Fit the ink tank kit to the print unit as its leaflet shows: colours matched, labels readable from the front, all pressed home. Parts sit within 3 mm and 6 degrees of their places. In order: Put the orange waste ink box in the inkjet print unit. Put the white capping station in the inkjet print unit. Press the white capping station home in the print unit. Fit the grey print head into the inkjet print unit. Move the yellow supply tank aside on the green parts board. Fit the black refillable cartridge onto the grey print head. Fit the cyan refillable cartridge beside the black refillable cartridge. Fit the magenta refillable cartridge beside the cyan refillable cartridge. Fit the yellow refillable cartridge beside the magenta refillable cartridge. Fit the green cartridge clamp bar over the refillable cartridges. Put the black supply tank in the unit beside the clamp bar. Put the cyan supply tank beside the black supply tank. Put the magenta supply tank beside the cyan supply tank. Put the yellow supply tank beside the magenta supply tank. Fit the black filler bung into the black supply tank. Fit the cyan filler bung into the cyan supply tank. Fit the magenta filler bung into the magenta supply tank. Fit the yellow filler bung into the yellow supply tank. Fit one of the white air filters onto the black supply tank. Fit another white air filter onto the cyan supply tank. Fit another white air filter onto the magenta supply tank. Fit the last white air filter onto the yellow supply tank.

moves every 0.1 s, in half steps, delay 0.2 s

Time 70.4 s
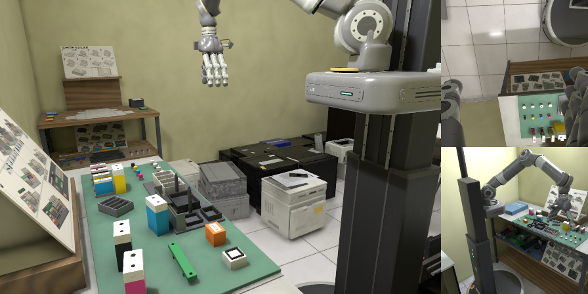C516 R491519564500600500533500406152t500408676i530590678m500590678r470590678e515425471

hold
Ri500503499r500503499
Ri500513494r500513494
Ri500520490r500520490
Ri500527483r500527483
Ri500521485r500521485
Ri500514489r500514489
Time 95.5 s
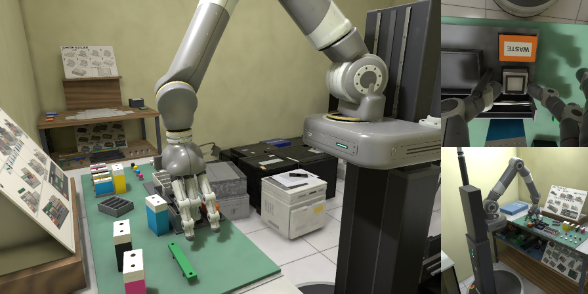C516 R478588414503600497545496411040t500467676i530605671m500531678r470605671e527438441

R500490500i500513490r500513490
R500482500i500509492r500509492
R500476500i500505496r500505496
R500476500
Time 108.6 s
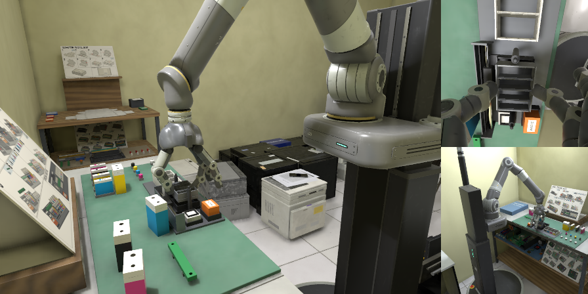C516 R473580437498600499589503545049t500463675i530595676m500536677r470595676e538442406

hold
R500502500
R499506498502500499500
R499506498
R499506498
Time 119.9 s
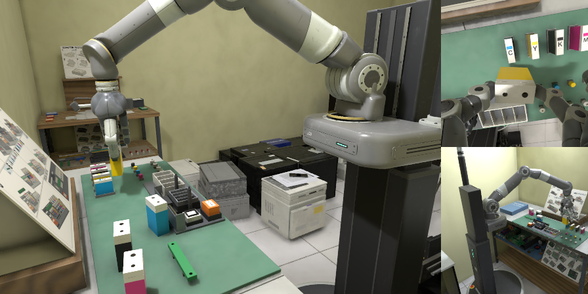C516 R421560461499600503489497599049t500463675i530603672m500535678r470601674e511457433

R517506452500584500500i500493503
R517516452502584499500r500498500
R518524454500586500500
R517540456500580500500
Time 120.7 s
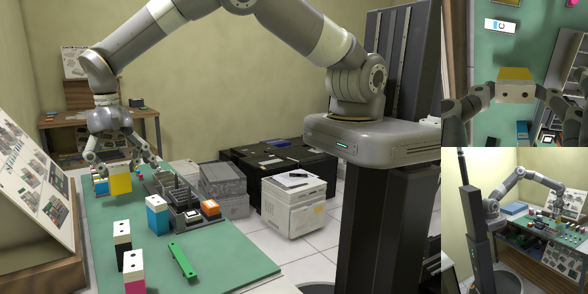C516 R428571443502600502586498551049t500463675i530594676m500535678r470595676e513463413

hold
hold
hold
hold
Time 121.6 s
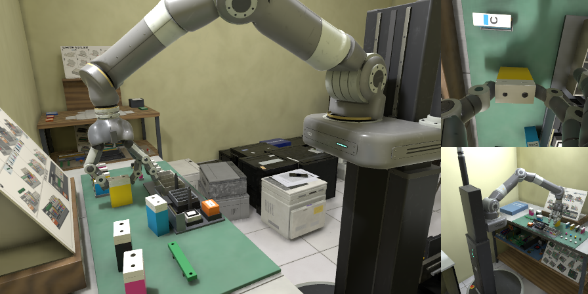C516 R428578442502600502589497545049t500463675i530594676m500535678r470595676e512467411

hold
hold
hold
Rt500518495m500471491
Rt500501500m500499500
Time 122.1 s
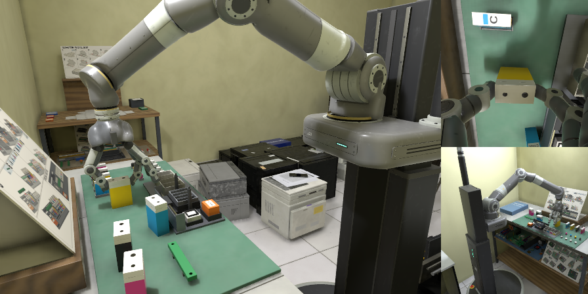C516 R428578442502600502589497545050t500463675i530594676m500536678r470595676e511467411

Rt500499500m500501500
Rt500497500m500502500
Rt500497500m500502500
Rt500496500i500509496m500503500r500508496
Rt500496500i500516491m500503500r500516492
Ri500517491r500517490
Ri500516490r500519487
Ri500513491r500514490
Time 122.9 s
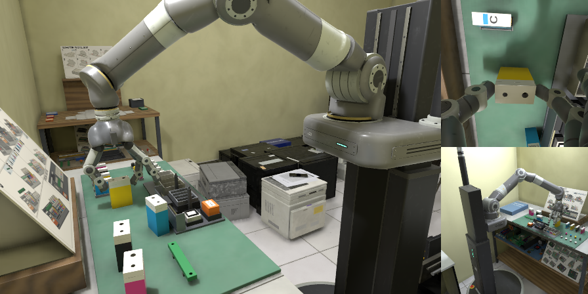C516 R428578442502600502589497545059t500458675i530602672m500540678r470603672e511467411

R500494500i500511492r500509493
R500486500i500507494r500504496
R502474499
R502466499i500502498r500503497
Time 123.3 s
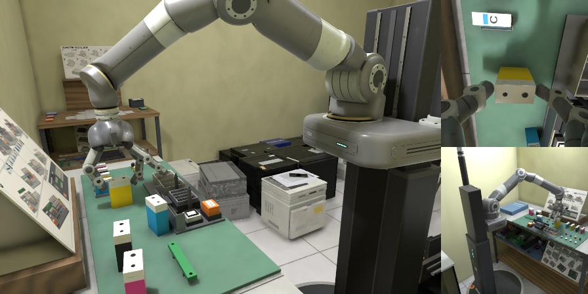C516 R428577442502600502589497545061t500457675i530623659m500541678r470622659e512467411

R500466500i500503497r500503497
R499476503r500503497
R501486502i500505496r500506495
Ri500503497
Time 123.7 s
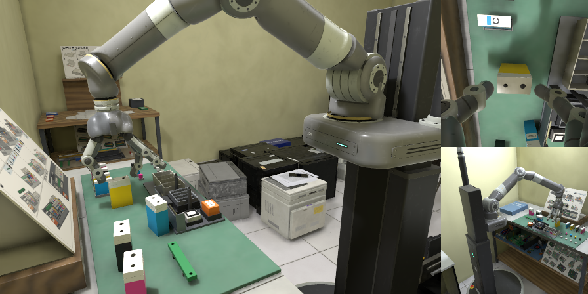C516 R428571441502600502589498545061t500456675i530621660m500541678r470619662e513464411

Ri500504496r500508493
Ri500502498r500503497
hold
R493496509502500499500t500502500i500500501m500497500
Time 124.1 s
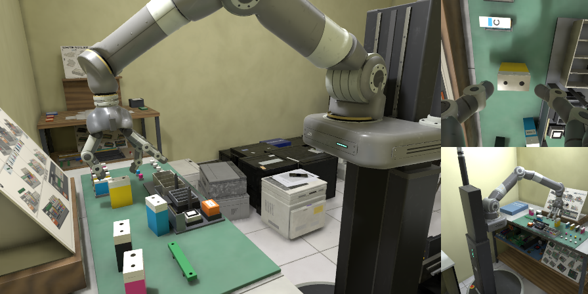C516 R428569442502600502589497545061t500456675i530623658m500541678r470624658e514463411

R479486526t500507499i500495504m500489498r500496504
R461484552505500502500t500503500i500499501m500495499r500499500
R441490580506500504500t500499501i500502498m500502501r500501499
R428498597508500504500i500505496
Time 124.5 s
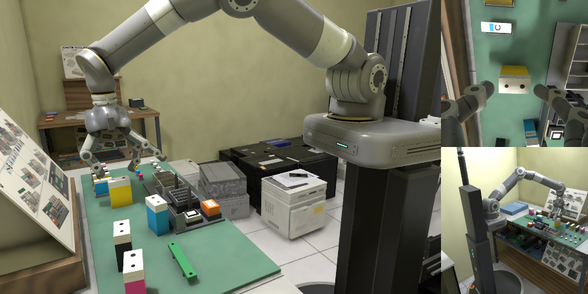C516 R426568444502600503589497545056t500458675i530624658m500538677r470624658e512464413

R422508605508500506500i500504496
R423516603509500507500i500502498m500502500
R428524597509500507500
R442532577506500506500
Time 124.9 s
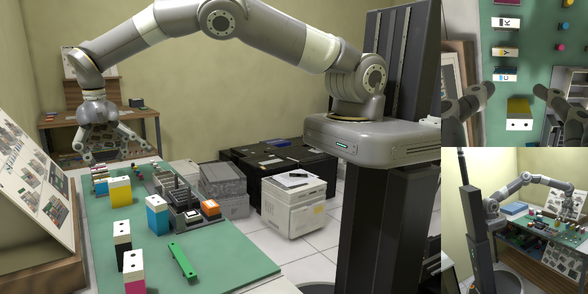C516 R411567464500600509589496545058t500458676i530624658m500539678r470625657e502475426

R463534547
R482524521501498504500
hold
R498502501
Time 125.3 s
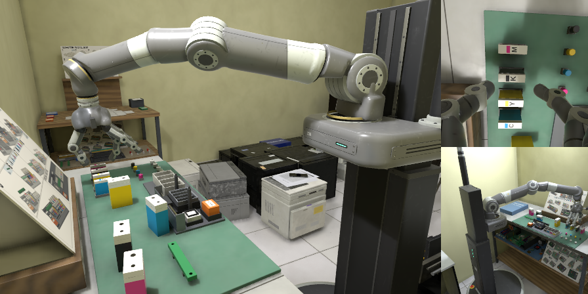C516 R399574481498599513589496545059t500458676i530625657m500540678r470625656e494492442

hold
R500500500
R500508500
R499524498
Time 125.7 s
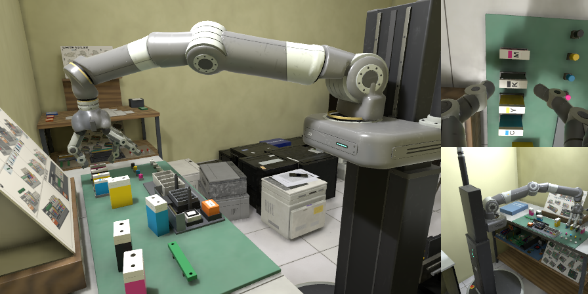C516 R398575482496599513589497545059t500458676i530625657m500540678r470625657e494492443

R499536498
R500538500
R500532500
R500520500
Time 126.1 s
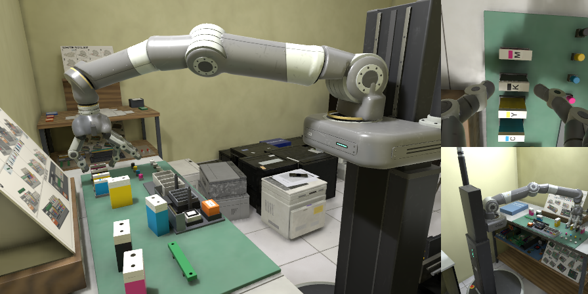C516 R398581482496599513589497545059t500458676i530625657m500540678r470625656e493496443

R500510500
hold
hold
hold
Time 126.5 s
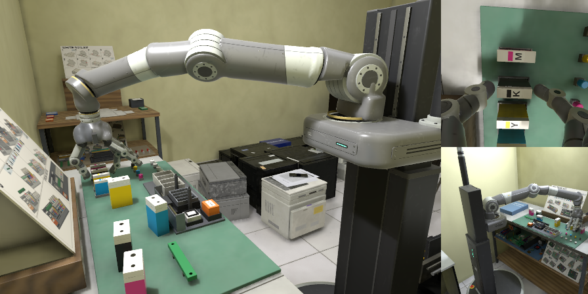C516 R398585482496599514589497545059t500458676i530625657m500540678r470625656e493497443

Rt500505500m500495500
hold
Rt500506500m500495500
Rt500506500m500495500
Rt500506500m500495500
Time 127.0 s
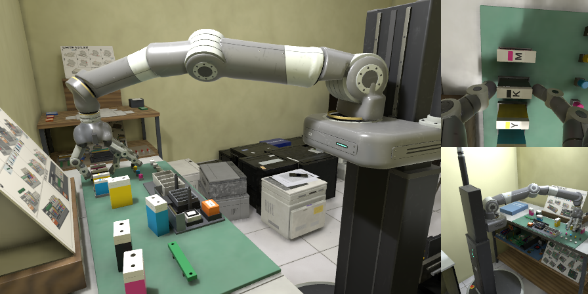C516 R398585482496599513589497545051t500462676i530625657m500536678r470625656e493497443

Rt500501500m500499500
Rt500513496i500496503m500480494r500496503
Rt500526491i500493506m500461485r500493506
Rt500536485i500493506m500449474r500493506
Rt500534486i500492506m500450475r500492506
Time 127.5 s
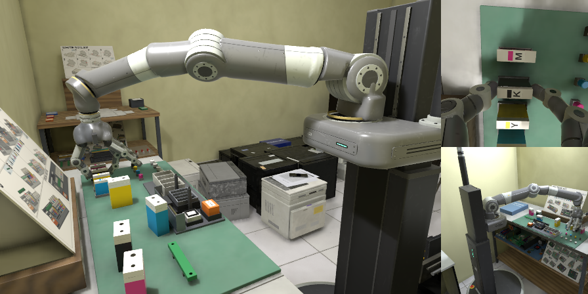C516 R398585482496599513589497545044t500465676i530622659m500533678r470623658e493497443

R500490500t500535486i500492506m500449475r500492506
R500474500i500492506r500492506
R510452492i500492505m500448474r500492505
R528432482i500492505r500492505
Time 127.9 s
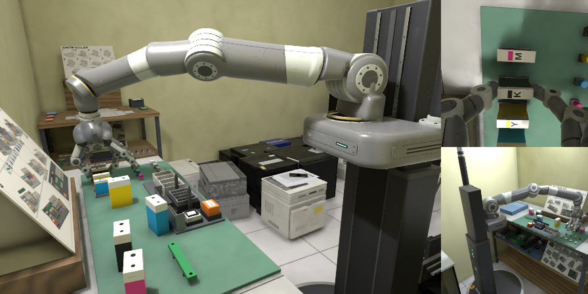C516 R398584482496599513589497545043t500467675i530613666m500533678r470613666e493497443

R548426467i500492505r500492505
R567436456i500492505r500492505
R580448449r500492504e555410415
R590458441
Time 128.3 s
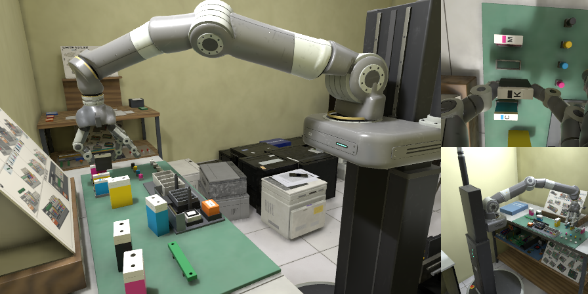C516 R406570477495599513589498545043t500467675i530604672m500533678r470604672e497483435

R598468434
R602476433r500497501
R602482433
R604490432
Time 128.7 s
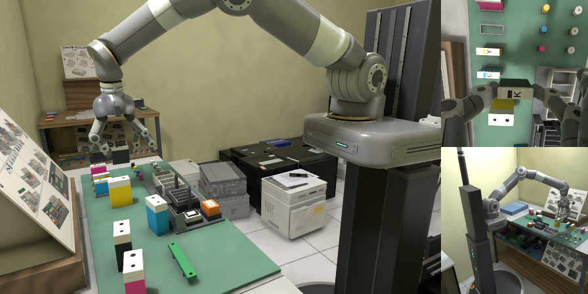C516 R426561463495599513589499545043t500467675i530599675m500533678r470597675e512462417

R604496432
R602502435
R602510433
R602520433
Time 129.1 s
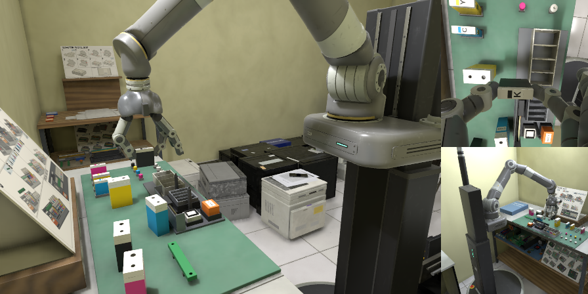C516 R448559449495599513589499546043t500467675i530599675m500533678r470595676e530448405

R597530437
R581542447
R560548460
R533544478
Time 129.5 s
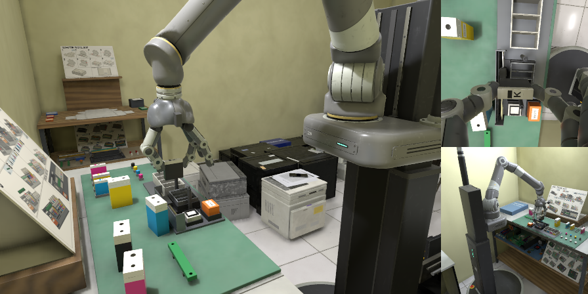C516 R470565434495599513589498545043t500467675i530599675m500533678r470595676e548440397

R512532492
R504516499
hold
hold
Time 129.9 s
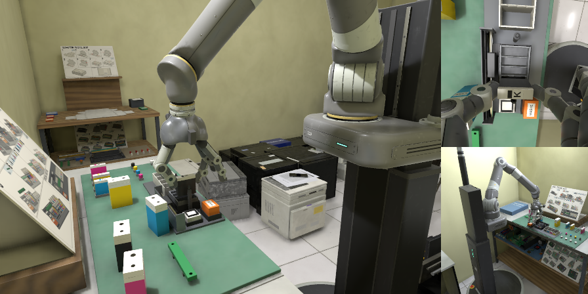C516 R476573430496599514589497545043t500467675i530599675m500533678r470595676e550442393

hold
R496506501
R496512501499502498500
R498510501
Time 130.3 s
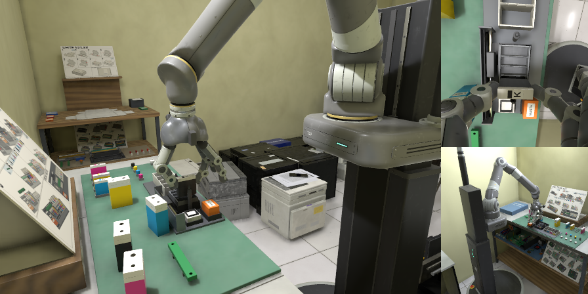C516 R476573430496599514589497545043t500467675i530599675m500533678r470595676e550442393

R500506500
R500506500
R500508500
R499508498
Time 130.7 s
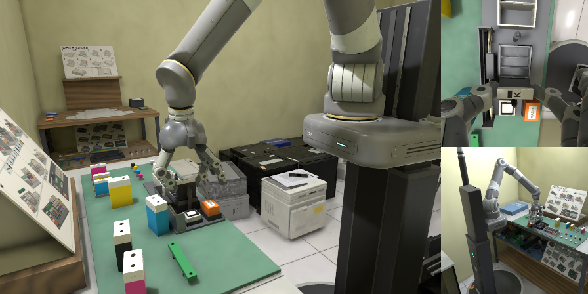C516 R476576430497599513589497544043t500467675i530599675m500533678r470595676e548443393

R500508500
hold
hold
hold
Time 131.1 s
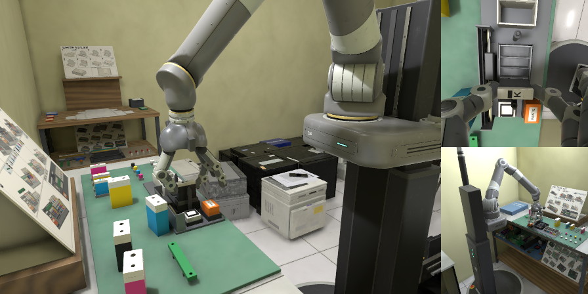C516 R476577430497599513589497545042t500467675i530599675m500533678r470595676e547444392

R500508500
R500514500
R500516500
R498516501
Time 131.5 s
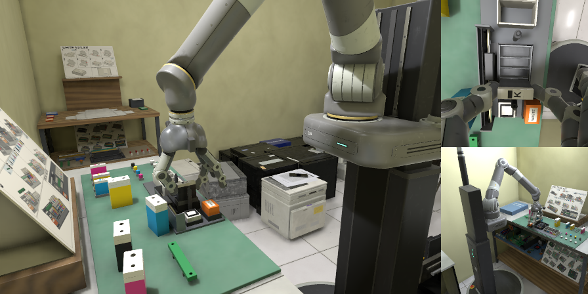C516 R476578430497599513589497544042t500467675i530599675m500533678r470595676e547445392

R500518500
R500518500
R500520500
R500518500
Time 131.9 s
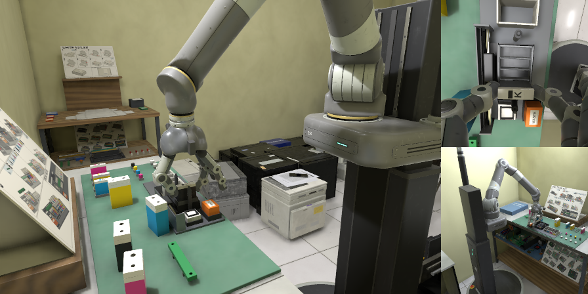C516 R476580430497599513589497545042t500467675i530599675m500533677r470595676e546445392

hold
hold
R500510500
R500504500
R501498502
